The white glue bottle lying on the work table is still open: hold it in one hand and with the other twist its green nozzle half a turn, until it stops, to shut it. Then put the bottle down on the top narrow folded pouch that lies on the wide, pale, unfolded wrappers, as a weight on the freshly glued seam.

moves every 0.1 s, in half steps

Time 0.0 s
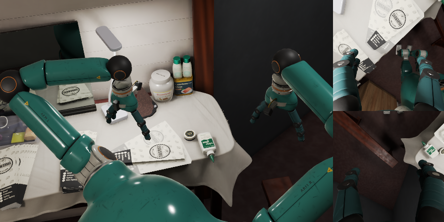C543 R567758500499600500420499560126t500425646i512574647m488574647e595712431 L458773523501600500579499439126t500575645i512426647m488426647e384715509

Lt500499500i500501500m500501500
L504508502500508500500t500491500i500509500m500509500
L513518507500518500500t500488500i500512500m500512500
L523532512500532500500t500489500i500511500m500511500
L531544518500544500500t500491500i500511500m500511500
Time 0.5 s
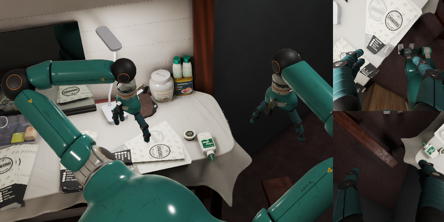C543 R567758500499600500420499560126t500425646i512574647m488574647e595712431 L461778525501600500568500426108t500563646i512438647m488438647e386720516

L533542515500546500500t500493500i500511500m500511500
L533532513500542500500t500494500i500511500m500511500e546624597
L535524511500540498500t500494500i500511500m500511500e554602572
L545518509502546500500t500494500i500511500m500511500e565578561
L551518508500550500500t500493500i500511500m500511500e568554549
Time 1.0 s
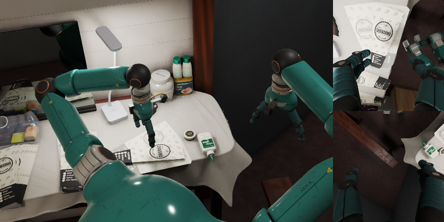C543 R567758500499600500420499560126t500425646i512574647m488574647e595712431 L472785528501600500531500405082t500554646i512454647m488454647e399747538

L553516510500552500500t500492500i500504500m500504500e561528537
Re498496500 L553516508500552500500t500491500i500504500m500504500e554514528
L553516506500554500500t500491500e552506524
L553518508500554500500t500498500i500505500m500505500e552502520
L555516510500552498500t500501500i500501500m500501500e545498517
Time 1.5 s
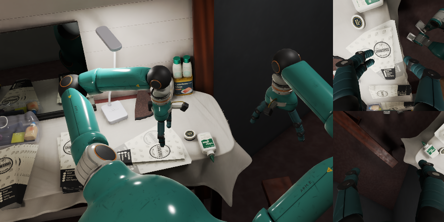C543 R567758500499600500420499560126t500425646i512574647m488574647e595712431 L486790530500600499482499402066t500544646i512461647m488461647e414752546

L553516508500552498500t500498500i500502500m500502500e549502514
L553516508500554498500t500487498i500508499m500508499e549510514
L553516510500554500500t500500499i500500499m500500499e551504512
L553516510500554500500t500500499i500498500m500498500e551506510
L555514508502552498500t500504500e551510508
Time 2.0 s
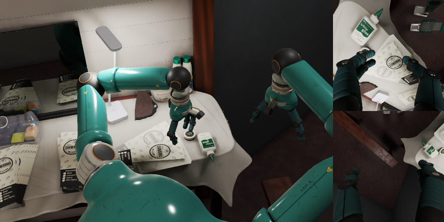C543 R567758500499600500420499560126t500425646i512574647m488574647e595712431 L501794533500600499437499422062t500541645i512462646m488462646e428753550

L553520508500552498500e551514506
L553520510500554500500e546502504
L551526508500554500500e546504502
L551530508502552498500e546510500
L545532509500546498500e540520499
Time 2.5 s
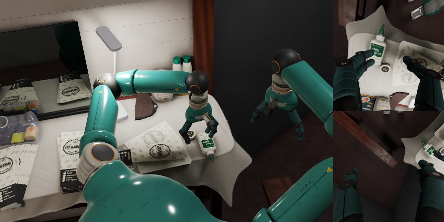C543 R567758500499600500420499560126t500425646i512574647m488574647e595712431 L515801535500600500408500460064t500541645i512461647m488461647e441756551

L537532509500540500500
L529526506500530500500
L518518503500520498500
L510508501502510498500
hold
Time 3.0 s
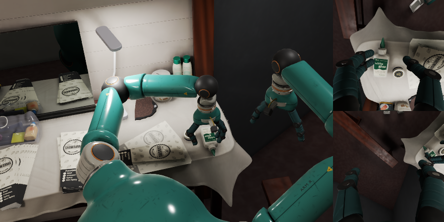C543 R567758500499600500420499560126t500425646i512574647m488574647e595712431 L520806536500600500402500480064t500541645i512461647m488461647e447759550

L500500500
L498500500500500500500
hold
L500500500
Rt500503500i500497500m500497500 L502500502
R494504502504496502500t500512500i500489500m500489500 L510506519500504500500
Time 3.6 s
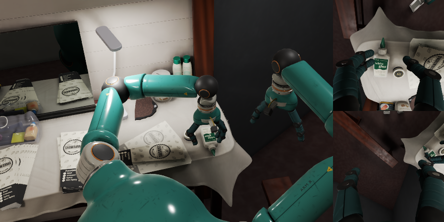C543 R567758500499600500420499560126t500427646i512572647m488572647e595712431 L520806536500600500402500481064t500541645i512461647m488461647e447759550

R487506507510490501500i500488500m500488500 L515514537500510500500
R477512512518482503500t500510499i500489499m500489499 L517530541500510500500
R471516516522478504500t500507499i500490499m500490499 L517540535500508500500t500496501i500503500m500503500
R469518518525476506500t500506500i500489500m500489500 L512542521500506500500t500488501i500512500m500512500
R467516519525476506500t500506500i500488500m500488500 L503536508t500488500
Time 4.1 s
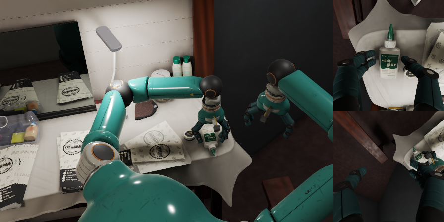C543 R560762504494598518411486544095t500442646i512554647m488554647e598714428 L524815545499600500401499488052t500535646i512466647m488466647e450763550

R467516517525476506500t500506500i500487500m500487500 L498522502t500488500i500512500m500512500
R467518517524476504500t500507500i500488500m500488500 L500506500t500498499i500501499m500501499
R467518519526476504500t500508500i500488500m500488500 Lt500491497i500505498m500505498
R467518519527476506500t500509500i500488500m500488500 Lt500482494i500512496m500512496
R469516516525476506500t500509500i500489500m500489500 Lt500477492i500517495m500517495
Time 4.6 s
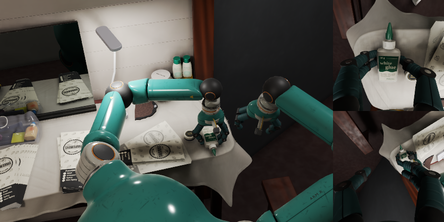C543 R551766509483591538405475518067t500452646i512536647m488536647e602720425 L524817545500600500401500488042t500529645i512471646m488470646e449764550

R473514516520478504500t500509500i500495500m500495500
R479510514516484503500t500509500i500496500m500496500 Lt500477492i500519495m500519495
R485510509512488503500t500511500 Lt500477493
R492506505t500502500i500497500m500497500
R496502500502498502500t500508499i500491499m500491499
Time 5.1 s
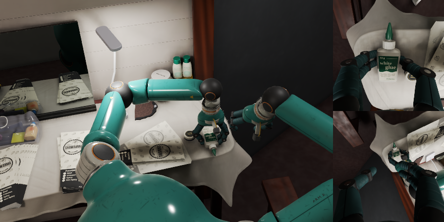C543 R547769512477586546404472504050t500464646i512530647m488530647e604724425 L524817545500600500401500488041t500529645i512471646m488471646e449764550

Rt500505500i500499500m500499500
Rt500509499i500495499m500495499
Rt500502500i500503500m500503500 L500498500
R496504504504496500500 L500478500
R489508509510490501500 L498456500498498498500
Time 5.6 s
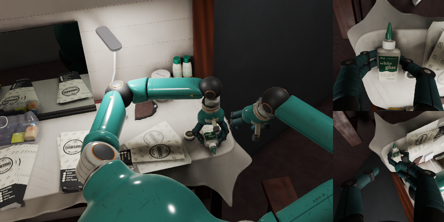C543 R546769513475584547404471501042t500470645i512528646m488528646e605725424 L524814545500600500401500488041t500529645i512471646m488471646e449764550

R479512512516484503500 L490442501492490497500
R473514514522478504500 L480442500485480493500
R469516518524476504500e510526497 L474456500481474491500
R469518518525476506500e506526502 L470472500477472490500
R467518519525476506500 L470482500477472490500
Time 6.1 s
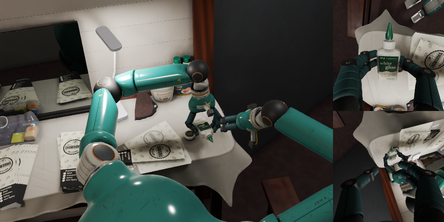C543 R538773517461572557408469476043t500469645i512529646m488529646e607731425 L518802545509598485406504467041t500529645i512471646m488471646e441760551

R469516518525476506500 L470480500477472490500
R469518518524476504500 L470482498477472490500e441494494
R469520520524476504500 L470482498477472490500e439490493
R467518521524476504500 L472484498479472490500
R469518520522478504500 L472484498479474492500
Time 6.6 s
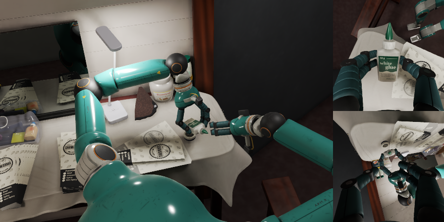C543 R529777523445557561417474450043t500469645i512529646m488529646e608741428 L511797544524592470418503443041t500529645i512471646m488471646e425758549

R468520525518482505500 L474484500479476492500
R466526529514488503500 L476486500481478491500
R464528531508492501500 L482490499488484495500
R466526531e481512540 L488492499492490497500
R474522528e481504536
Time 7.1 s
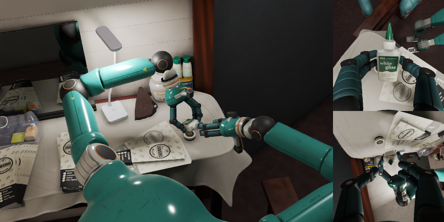C543 R520784531439550561422478441043t500469645i512529646m488529646e605749437 L506794544535586463427499431041t500529645i512471646m488471646e414756546

R480516522
R489512511 L500502500500500500500
R496502504
hold
hold
R490504503502502500500t500507500i500493500m500493500
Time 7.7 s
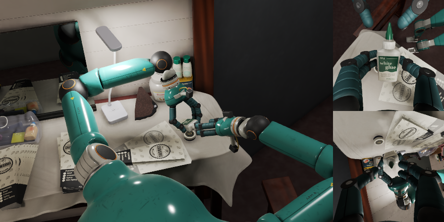C543 R518785533439550561422477441043t500469645i512529646m488529646e603750441 L506794544535586463427499431041t500529645i512471646m488471646e414756546

R483510507t500503500i500499500m500499500
R481510510502500502500t500505499i500496499m500496499
R487510509t500502500i500498500m500498500
R492506507t500504501i500496501m500496501
Rt500503501i500497501m500497501
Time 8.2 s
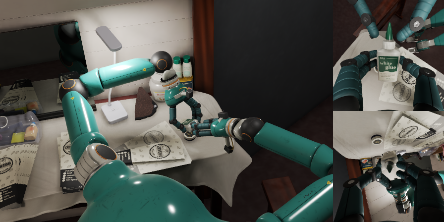C543 R514788535439549562422478441032t500475645i512525646m488525646e601752444 L506795544535586463427499431041t500529645i512471646m488471646e414756546

Rt500504500i500496500m500496500
Rt500505500i500495500m500495500
Rt500505500i500495500m500495500
Rt500505500i500495500m500495500
Rt500505500i500495500m500495500
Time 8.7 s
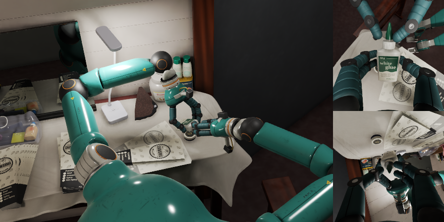C543 R514788535439549562422478441020t500482646i512518647m488518647e601752444 L506794544535586463427499431041t500529645i512471646m488471646e414756546

Rt500505500i500495500m500495500
Rt500505500i500495500m500495500
Rt500505500i500495500m500495500
Rt500505500i500500499m500495500
Rt500505500i500500499m500495500
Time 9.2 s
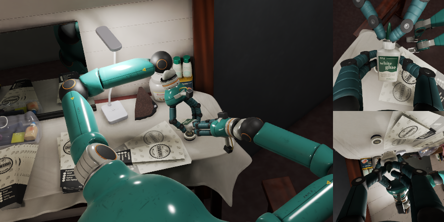C543 R514788535439549562422478441008t500488646i512515647m488512647e601752444 L506795544535586463428499431041t500529645i512471646m488471646e414756546

Rt500500499m500495500
Rt500498500m500495500
Rt500504498i500498499m500498499
Rt500512496i500493498m500494497
Rt500519491i500488495m500490494
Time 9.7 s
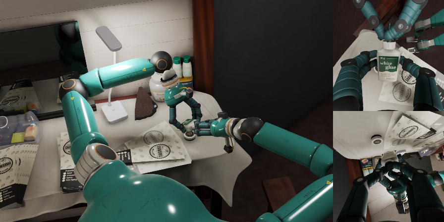C543 R514788535439549562422478441000t500492645i512514646m488504645e601752444 L506794544535586463427499431041t500529645i512471646m488471646e414756546

Rt500519490i500486494m500489494
Rt500517491i500485494
Rt500516492
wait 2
R500500498487510511500
R500502498474522526500
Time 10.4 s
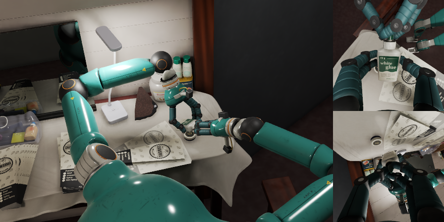C543 R514788535440550562421470447000t500494644i512514646m488501643e601752444 L506794543535586463427500432041t500529645i512472646m488471646e414756546

R500502498459534543500
R502502498448544554500e502516498
R502502498442548559500
R500502498441550561500
R500502498441550561500
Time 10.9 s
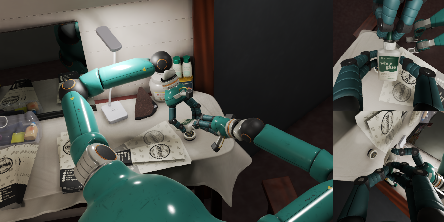C543 R515789535440550562440420506000t500494644i512514646m488501643e601758444 L506794544535586463427500431041t500529645i512472646m488471646e414756546

R500502496442550559500e500524498
R500502496442548559500t500513494i500486495m500495498
R498502496442548561500t500507497i500490497m500499500e500520498 L500500500
R498502498441550561500t500505498i500492497m500501501
R498502498441550561500
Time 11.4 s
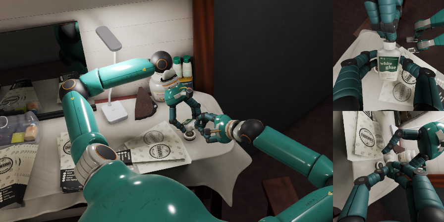C543 R514789534440550562503424565000t500493645i512514646m488502644e601764443 L506794544535586463427499431041t500529645i512472646m488471646e414756546

R498502496441550561500
R498500496442550559500
R498500498442548559500e496520500
R498500498442548561500
R498498498441550561500
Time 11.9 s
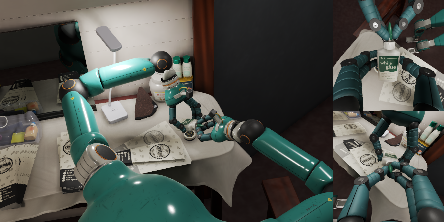C543 R514789533439550561564485575000t500493645i512514646m488502644e600771443 L506794544535586463428499431041t500529645i512471646m488471646e414756546

R496498498440550559500
R496498500440550559500e492520505
R498498500444548558500
R498498500454540550500
R498498500465530537500
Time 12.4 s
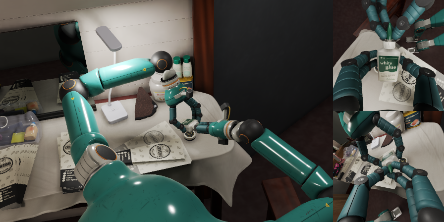C543 R513788533439550561578552536000t500493645i512514646m488503644e598777443 L506794544535586463427499431041t500529645i512471646m488471646e414757546

R498500500479516520500
R500502500492506507500
hold
R500500500t500507497i500492497m500499499
Rt500506497i500493498
Rt500502499i500498499m500499500
Rt500499500i500501500m500501500
Rt500498500i500502500m500502500
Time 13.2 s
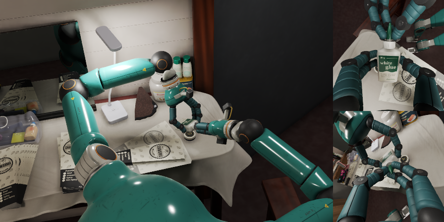C543 R513788533439550561576558529000t500492645i512514646m488503644e597779444 L506795544534586463427499431041t500529645i512471646m488471646e414757546

Rt500496500i500503500m500504500
Rt500495500i500505500m500505501
Rt500491500i500507500m500510501
Ri500505500m500510501
Rt500495500i500501500m500508501
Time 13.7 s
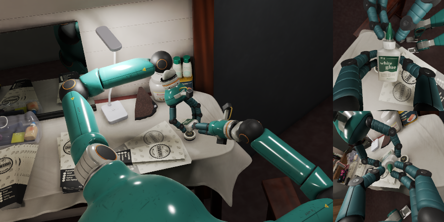C543 R513789533439550561576558529017t500483645i512521646m488513645e597779444 L506794544535586463427499431041t500529645i512471646m488471646e414757546

Ri500497500m500505501
R502498498t500494500i500501500m500508501
R511490487t500486500i500510500m500516501
R524480474t500484501i500513501m500517501 L498500498
R541470459t500488500e535474457 L485504493504504504500
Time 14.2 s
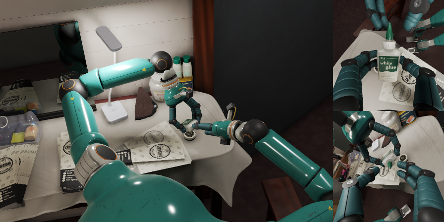C543 R516786529439550561576558529043t500469646i512529647m488529647e600778441 L505795543534586463427499431041t500529645i512471646m488471646e414757546

R552464446 L469508486511508507500
R557464435i500503500 L448512478517512513500
R557472429 L436516473519516517500
R557476429 L430518471521518518500
R555480432 L427520469523518518500
